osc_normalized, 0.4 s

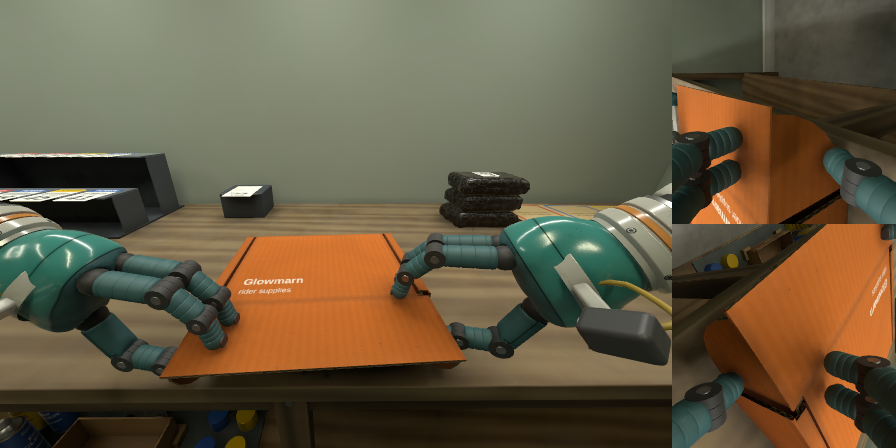R 380 -104 885, 35 70 -63, 29 56 78, 50, tips 0 -34 145, 12 33 146, -12 33 146. L 351 116 876, -6 -79 -62, 5 61 -79, 51, tips 0 34 146, 12 -34 147, -12 -34 147. Base. Head -2 23. Camera 200 -4 1056, 92 -4 -38, -4 -100 0

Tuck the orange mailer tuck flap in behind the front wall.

[0.000, 0.000, 0.000, 0.000, 0.000, 0.000, 0.23, 0.000, -0.002, 0.007, 0.000, 0.000, 0.000, 0.000, 0.000, 0.000, -0.003, 0.000, -0.014, 0.000, 0.000, 0.000, 0.21, 0.000, 0.007, -0.007, 0.000, 0.000, 0.000, 0.000, 0.000, 0.000, 0.000, 0.000, 0.000, 0.000, 0.000]
